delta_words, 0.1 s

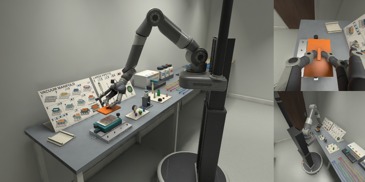R -192 498 1108, -48 71 -52, -74 -2 67, 8, tips 0 -18 175, 30 106 171, 0 14 178, -30 100 174. Base. Camera 1467, 0 34 94, 100 1 0

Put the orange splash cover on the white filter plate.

R left 7 down 29 near 23 ccw 2 close 8t500513495i500502499m500480491r500500500
